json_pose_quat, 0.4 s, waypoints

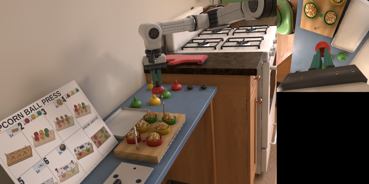R 773 -82 156, 1 1 -100, 93 38 1, 13. Base. Camera 388 1077 598, 36 -86 -36, -93 -33 -14
{"arm": {"position": [0.773, -0.082, 0.156], "rotation": [0.000, 0.558, 0.830, 0.004], "gripper": 0.013}, "base": [0.000, 0.000, 0.000]}

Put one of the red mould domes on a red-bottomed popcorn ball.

{"arm": {"position": [0.781, 0.009, 0.188], "rotation": [-0.001, 0.558, 0.830, 0.003], "gripper": 0.000}}
